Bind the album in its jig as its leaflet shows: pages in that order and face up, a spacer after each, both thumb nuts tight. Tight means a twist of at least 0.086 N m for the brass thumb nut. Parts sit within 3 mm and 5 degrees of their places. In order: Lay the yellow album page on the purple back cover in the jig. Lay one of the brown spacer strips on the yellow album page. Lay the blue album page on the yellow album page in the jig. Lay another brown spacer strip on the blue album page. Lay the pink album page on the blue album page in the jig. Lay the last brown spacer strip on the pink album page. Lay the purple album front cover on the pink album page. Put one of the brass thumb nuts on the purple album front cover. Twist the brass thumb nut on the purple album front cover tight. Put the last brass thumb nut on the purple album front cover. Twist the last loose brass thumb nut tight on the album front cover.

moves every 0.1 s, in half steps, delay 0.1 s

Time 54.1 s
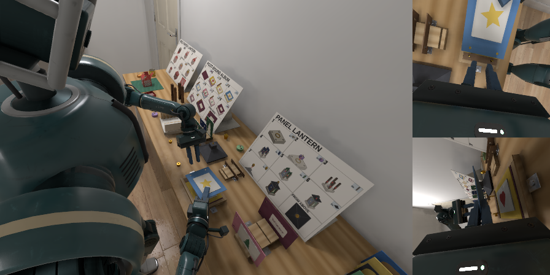C540 R516652356521512597507599487004e487628231 L500650387522589460412500452022e418604437

R498508499
R500504500
R500502500
hold
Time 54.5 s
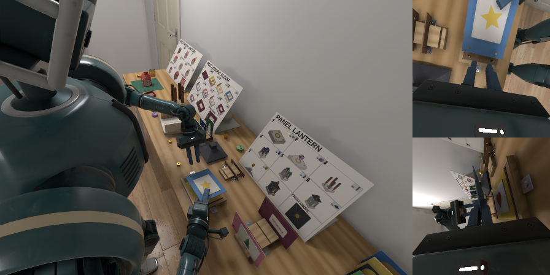C540 R516654356521512597507599486004e488628232 L500651387522589460412500452022e418604437

hold
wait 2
R494504508500502500500
R491506516
R490506517
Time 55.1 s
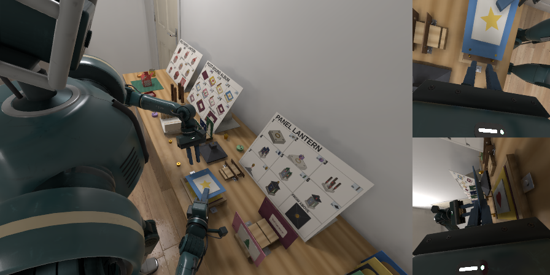C540 R515654357522512597507599486004e487629232 L500650387522589460412500452022e418604437

R492506514502500501500
R494506508 L501500498
R498504504
R499504502
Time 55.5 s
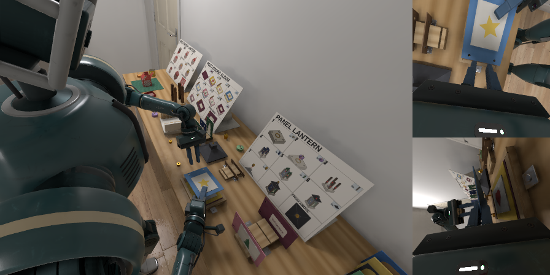C540 R514655360522511597507599487004e485631235 L500650387522589460412500452022e418604436

R500506500
R500508500
R500510500
R500510500
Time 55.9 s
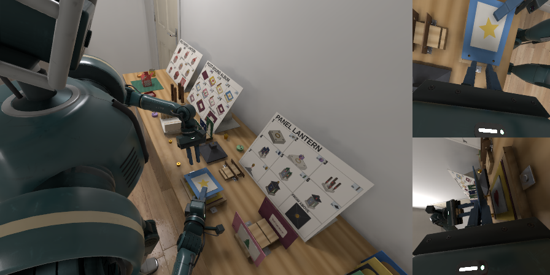C540 R514657360522511597507599487004e485631236 L500650387522589460412500452022e418604436

R500510500
hold
hold
hold
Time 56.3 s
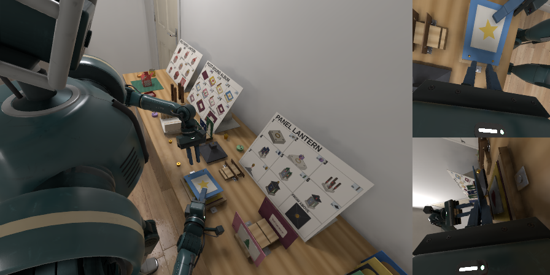C540 R514659360522511597507599487004e486631236 L500650387522589460412500452022e418604436

R499502502491500496500 L508480502
R499506502484500492532 L522458501502500501500
R499504502487500494500 L541442501
R500502500 L559440501
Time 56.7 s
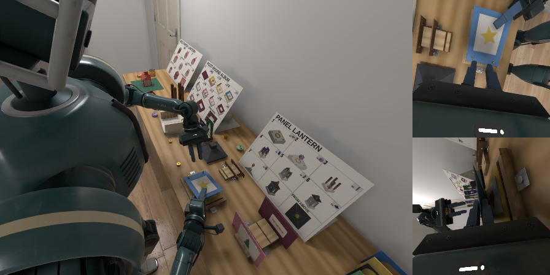C540 R513659360522518596510597480012e483632237 L503645387521589460412500452022e421604437

L580454504
L591474504502502501500
L599488504
R501500498 L601500505502500501500
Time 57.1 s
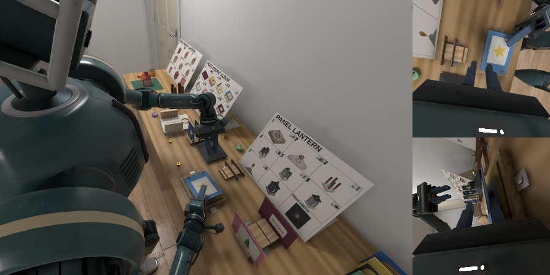C540 R513659360522519596511597479036e481632237 L521636388520590461412500453022e438606434

R508498486 L592520505502500501500
R515496472 L577540505503500499500e561510462
R522488457 L560566503503500499500
R527476451 L543584502
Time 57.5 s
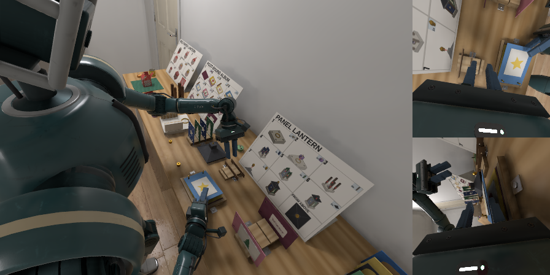C540 R516659356522519596511597479036e483630234 L540641389519590462411499454022e456607427

R523452460 L527576504
R516430474 L516556503
R508410488500502500500e465500484 L508534502
R504402495e452514500 L502516501
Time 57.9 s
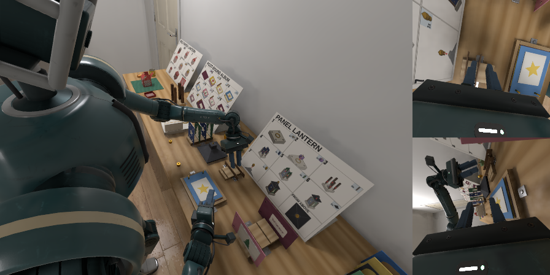C540 R520646348522519596511597479036e487624225 L546655389519591462411500453022e461610421

R503414499e464514507 L500506500
R503440499499502497500e481508509
R503470499e491504505
R501490498
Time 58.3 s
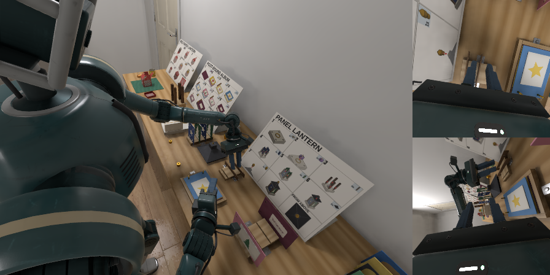C540 R520630348524519595511597478036e479627226 L546657389520590462412500453022e461610420

hold
hold
L507534485502498501500
L513566473
L513564473
